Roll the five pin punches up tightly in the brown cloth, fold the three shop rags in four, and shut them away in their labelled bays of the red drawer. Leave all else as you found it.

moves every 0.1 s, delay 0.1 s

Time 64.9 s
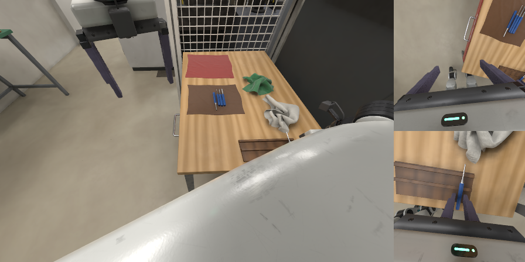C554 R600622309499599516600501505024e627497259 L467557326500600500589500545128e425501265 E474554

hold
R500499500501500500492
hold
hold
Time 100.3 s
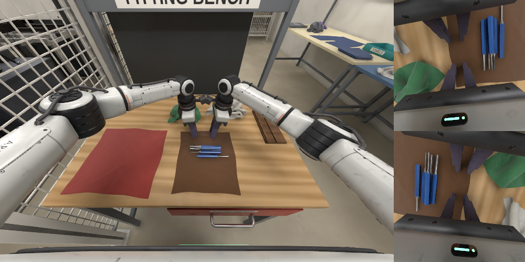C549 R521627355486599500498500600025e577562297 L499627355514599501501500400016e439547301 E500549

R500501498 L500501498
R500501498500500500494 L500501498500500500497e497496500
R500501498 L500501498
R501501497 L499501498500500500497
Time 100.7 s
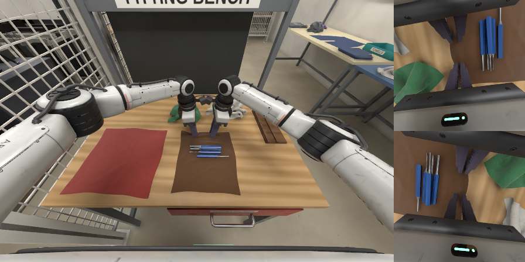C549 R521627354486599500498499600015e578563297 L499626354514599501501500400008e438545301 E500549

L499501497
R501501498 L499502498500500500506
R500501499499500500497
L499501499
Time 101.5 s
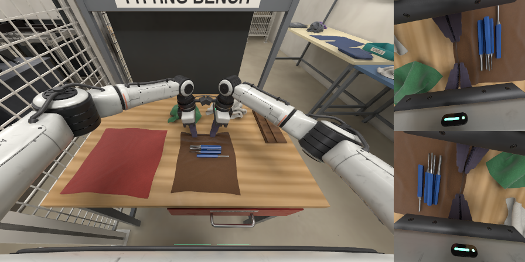C549 R521627353486599500498500600006e579563297 L499626353514599500501500400006e437545301 E500549

hold
hold
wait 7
R500496499 L500497499
R500492498 L500493498
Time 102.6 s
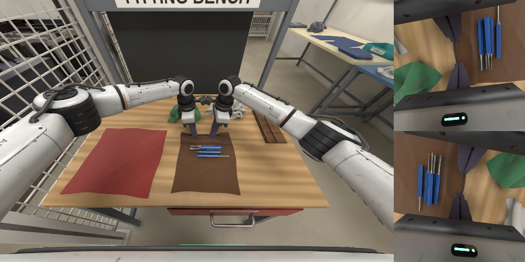C549 R521626353486599499498500600002e579563297 L499626353514599500501500400002e437545301 E500549

R500489498 L500489498
R500488497 L500488497
R500487494 L500488494
R500487491 L500487492
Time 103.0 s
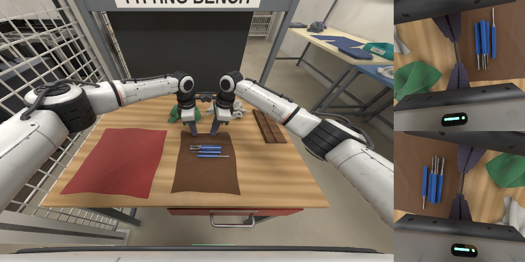C549 R521622352486599500498500600002e580562297 L499622351514599500501500400002e435543301 E500549

R500486490 L500486491
R500486490 L500486490
R500488488 L499488488
R500490486e510496498 L500490486
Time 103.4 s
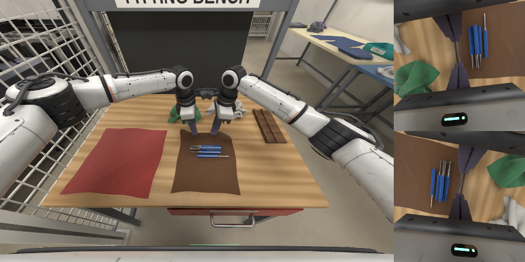C549 R521616347486599500498500600002e583561296 L499616347514599500501500400002e432540301 E500549

R500491485 L500491485
R500491485 L500491484
R500494484 L500494484e492492499
R500497483 L500497484
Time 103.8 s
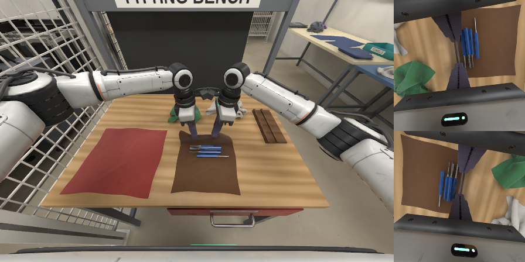C549 R521612341486599500498500600002e588560295 L499612340514599500501500400002e427537300 E500549

R501499483 L500498483
R500500483 L500499483
R500502484 L500502484
R500504484 L500505484
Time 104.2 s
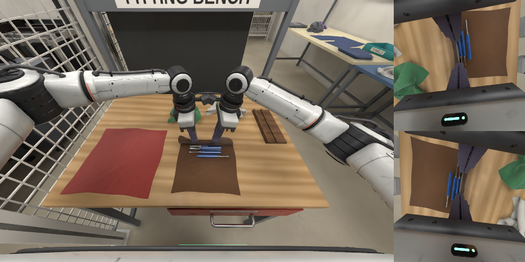C549 R521611333486599500498500600002e591561293 L499611333514599500501500400002e423535299 E500549

R500506484 L500506484
R500506485 L500506484
R500506486 L500506486
R500507488 L500507488
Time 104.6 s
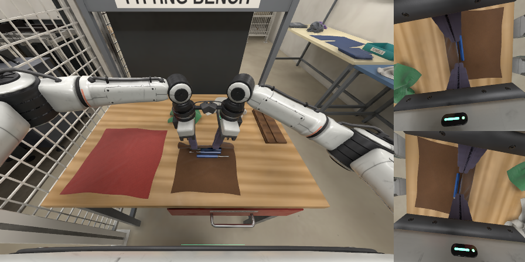C549 R521614326486599500498500600002e594564291 L499614326514599500501500400002e421536299 E500549

R500507489 L500507489
R500506490 L500506490
R500503493 L500503494
L500501497
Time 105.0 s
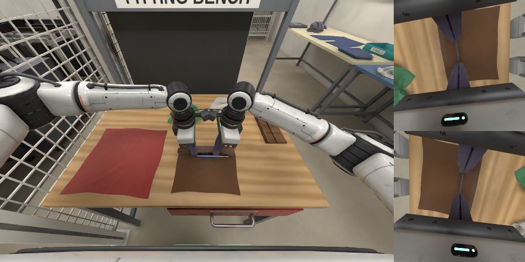C549 R521617322486599500498500600002e596566289 L500617321514599500501500400002e419538298 E500549

Le501495501
hold
hold
R500500500
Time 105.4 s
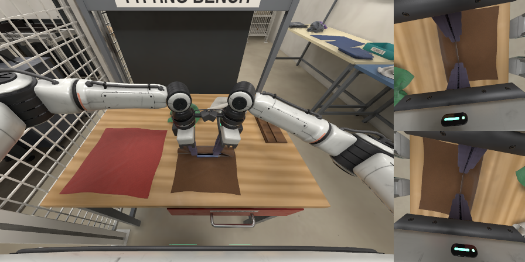C549 R521616321486599500498500600002e596566289 L499616321514599500501500400002e419536298 E500549

hold
hold
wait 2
R500502496 L500503496
R500505492 L500505492
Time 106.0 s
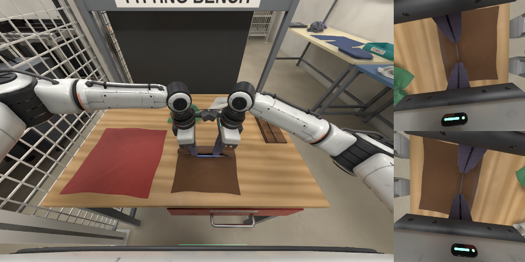C549 R521616321486599500498500600002e596566289 L500616321514599500501500400002e420536298 E500549

R500506490 L500506490
R500505489 L499506490
R501506491 L499505491
R500506492 L500505492
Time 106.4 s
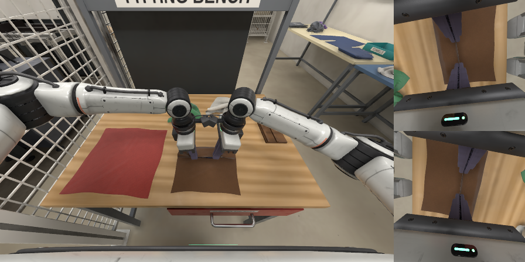C549 R521618317486599500498500600002e598567288 L500619317514599500501500400002e419537298 E500549

R500505493 L500505493
R500504494 L500505494
R500503496 L500503496
hold
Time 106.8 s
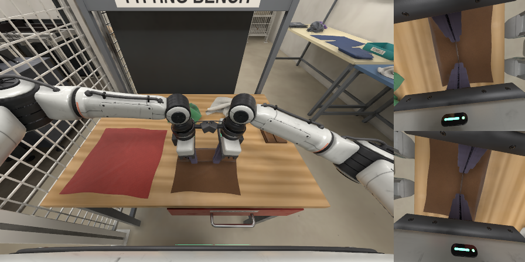C549 R521620314486599500498500600002e599569286 L500621314514599500501500400002e418538298 E500549

hold
hold
hold
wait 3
R500502499 L500502499
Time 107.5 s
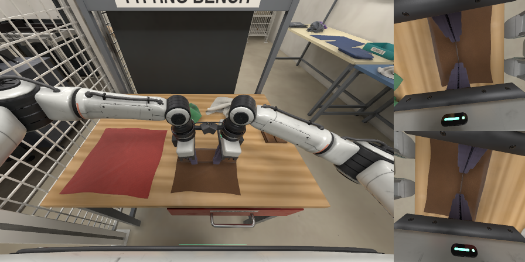C549 R521621314486599500498500600002e599569286 L500621314514599500501500400002e418538298 E500549

R500505499 L500505499
R500506498 L500506498
R501506498 L500506498
R501507499 L500507499
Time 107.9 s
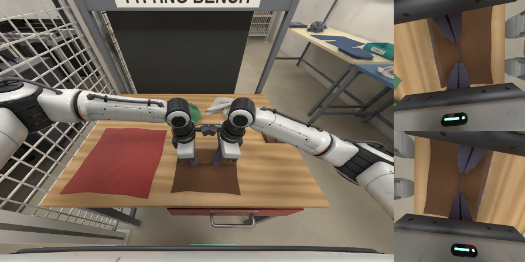C549 R521623313486599499498500600002e599570286 L500623313514599500501500400002e418539298 E500549

R500507500 L500507500
R500505500 L500504500
hold
hold
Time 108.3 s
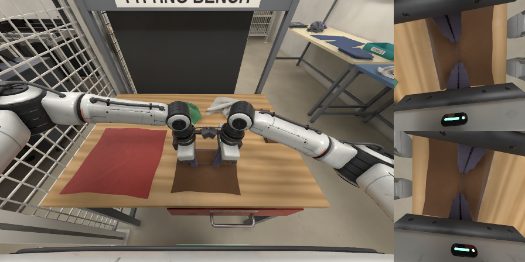C549 R521625313486599500498500600002e599571285 L500625313514599500501500400002e419541298 E500549

hold
hold
R500500502 L500500503
R500500505 L500500505
R500500507 L500501506
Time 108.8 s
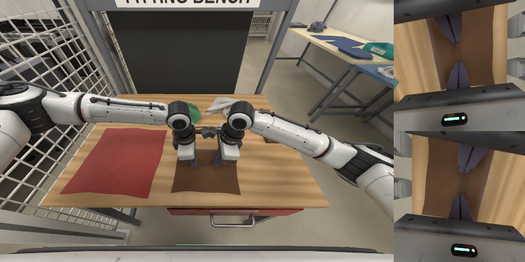C549 R521625314486599499498500600002e599571285 L500625314514599500501500400002e419541298 E500549

R500500507 L500501506
R500500506 L499500506
R500500506 L499500506
R500500507 L500500507
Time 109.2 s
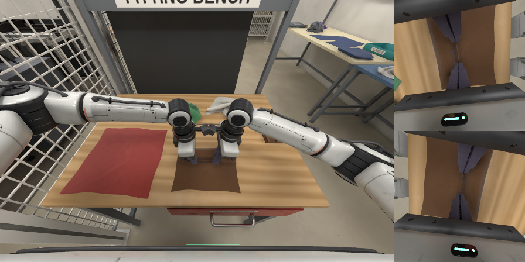C549 R521625316486599499498501600002e598571286 L500625316515599500501500400002e419541298 E500549

R500500507 L500500506
hold
hold
hold
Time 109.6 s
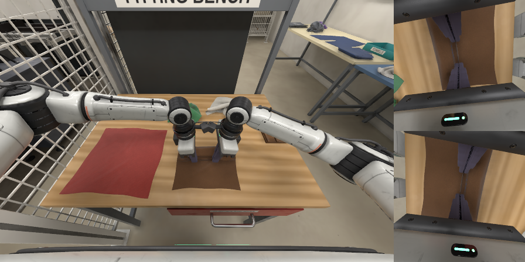C549 R521625318486599499498500600002e597570286 L500625318514599500501499400002e419541298 E500549

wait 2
L500500499500500501512
L500500497
L500500497500500500500
hold
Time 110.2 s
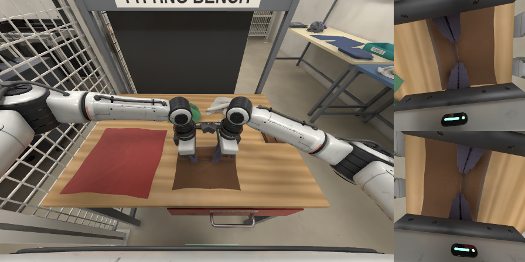C549 R521625318486599499498500600002e597570286 L500625317514599500501500400002e420541298 E500549

hold
hold
R500500500500500503500 L501495498
R500499500500500507500 L501489496
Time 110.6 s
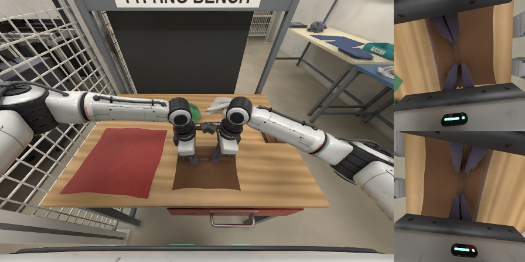C549 R521625318486599500498500600002e597570286 L500625317514599500501500400014e419541298 E500549

R500499500500500509500 L502486495
R500500500500500508500 L503488494500500499506
L508494489500500497500
L513499483500500494511e497499499
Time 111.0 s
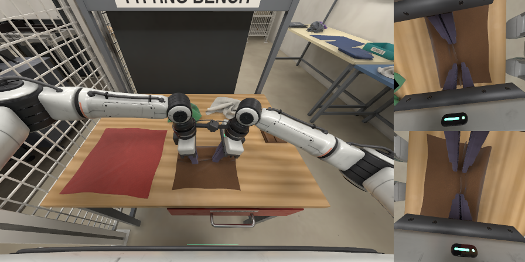C549 R521625319475597499498500600002e602571282 L500620315515599500501500400014e419539298 E500549

R500500500 L516502480500500493500e497503499
Re501498500 L516502480500500492505
L516502480500500492500
L514502482500500493500
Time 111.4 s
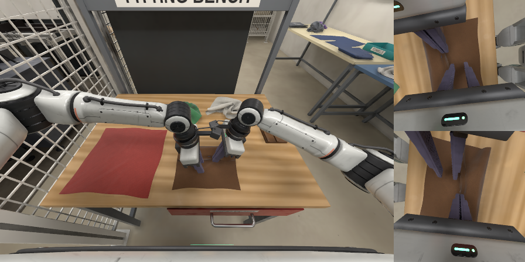C549 R521625318474597499498500600002e603571282 L507620307524597500501500400030e417540297 E500549

L510506487
L505508493500500498500
L503509495
L503509496
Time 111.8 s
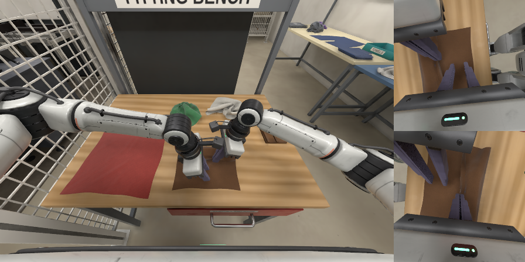C549 R521625318474597499498500600002e603571282 L511623301531595501502500400030e417544297 E500549

L502508498
L500507500
L500504500
hold
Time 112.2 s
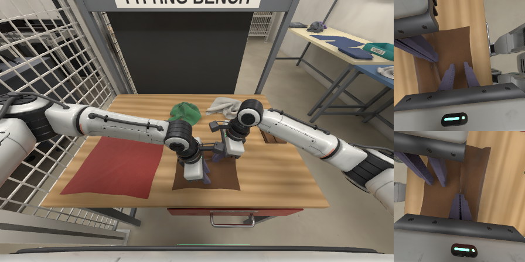C549 R521625318474597499498500600002e603571282 L512626300531595501502500400030e418546297 E500549

hold
hold
hold
R500500503
R500500505
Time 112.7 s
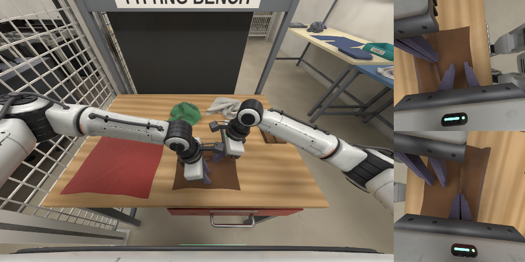C549 R521625318474597499498500600002e603571282 L512626300531595501502500400030e418546297 E500549

R500500506
R500500506
R500500506
R500500506
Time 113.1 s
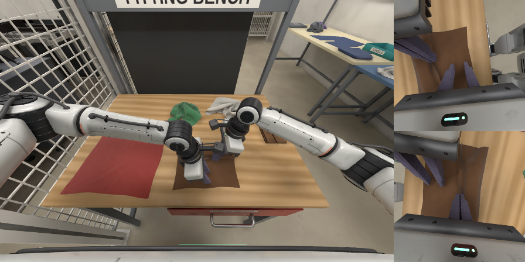C549 R521625321474597499498500600002e602571283 L512626300531595501502500400030e418546297 E500549

R500500506
R500500505
R500501504
R500501502
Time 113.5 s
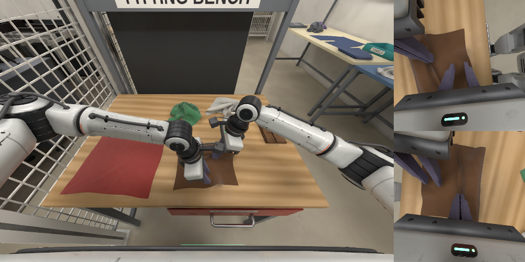C549 R521625323474597499498500600002e601571284 L512626300531595501502500400030e418546297 E500549

hold
hold
hold
hold
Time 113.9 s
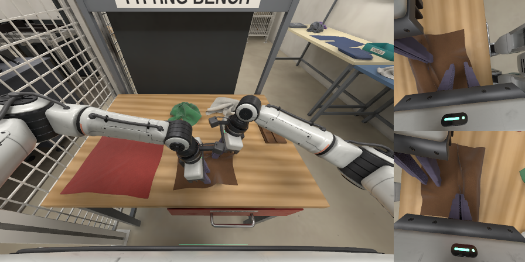C549 R521625323474597499498500600002e601571284 L512626300531595501502500400030e418546297 E500549

hold
hold
hold
hold
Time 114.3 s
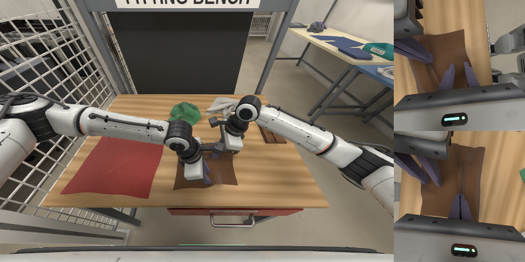C549 R521625323474597499498500600002e601571284 L512626300531595501502500400030e418546297 E500549

hold
hold
hold
hold
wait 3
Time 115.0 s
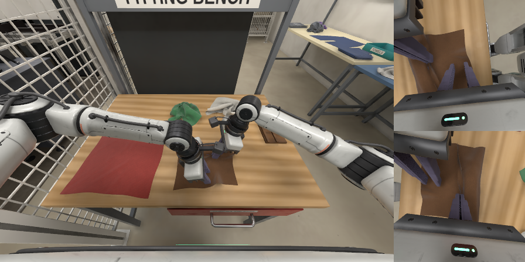C549 R521625323474597499498500600002e601571284 L512626300531595501502500400030e418546297 E500549

hold
L499502500
L499502500499500500494
L499501501
L499501502500500501490
L500502502
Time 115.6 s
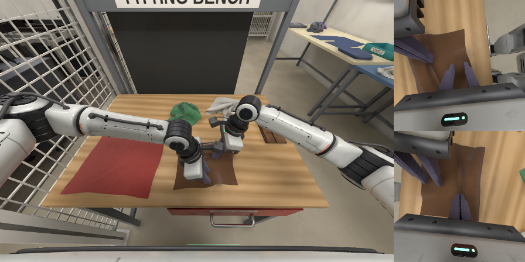C549 R521625323474597499498500600002e601571284 L512626301531595500502500400030e418546297 E500549

L500501502500500500490
L499501502500500500495
L500501502500500500490
L500501502
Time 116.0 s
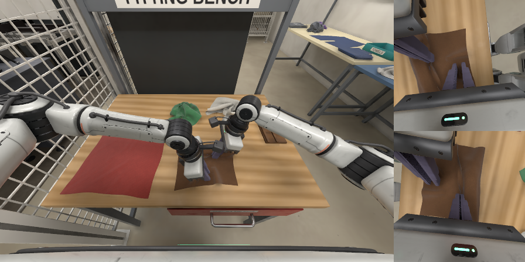C549 R521625323474597499498500600002e601571284 L512626301531595501501500400010e418546297 E500549

L500501502500500500497
L500501503
L500501502500500500504
hold
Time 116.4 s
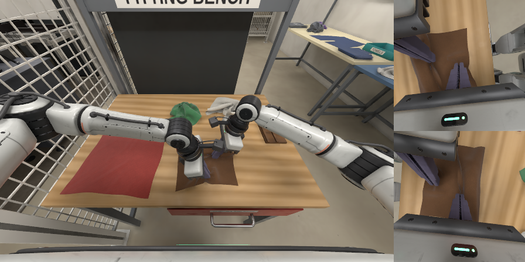C549 R521625323474597499498500600002e601571284 L512626302531595501501500400004e418546297 E500549

hold
L500501501500500500495
hold
hold
hold
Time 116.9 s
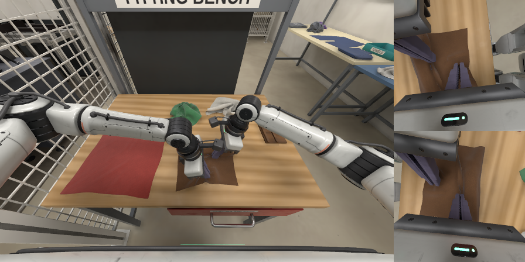C549 R521625323474597499498500600002e601571284 L512626302531595501501500400006e418546297 E500549

hold
hold
hold
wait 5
R500500500 L500497500
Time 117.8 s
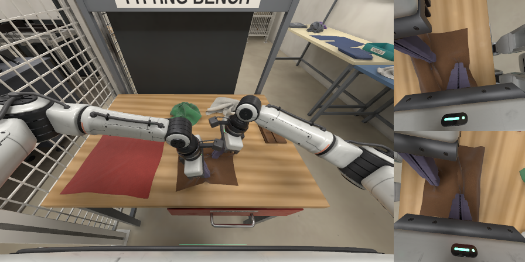C549 R521625323474597499498500600002e601571284 L512626303531595501502500400002e418546297 E500549

R500499500 L501493500
R500499499 L502490500
R500499498 L502489500
R500499498 L501489500
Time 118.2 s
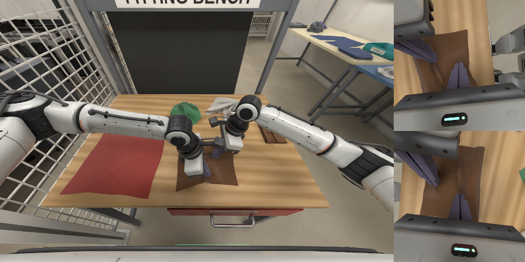C549 R521625323474597499498500600002e601571284 L513624303531595501502500400002e418545297 E500549

R500498498 L501490500
R500497498 L501490499
R500496498 L502490498
R500496498 L502490497
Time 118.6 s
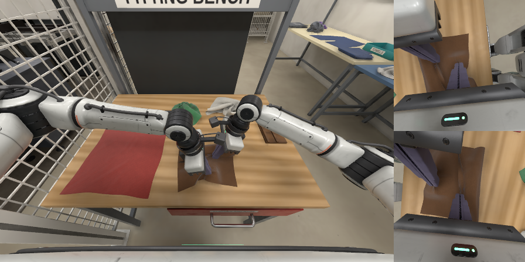C549 R521624322474597500498500600002e602570283 L513619303531595501502500400002e418542297 E500549

R500496499 L502489496
R499497499 L502489496
R499497498 L502490496
L502493497
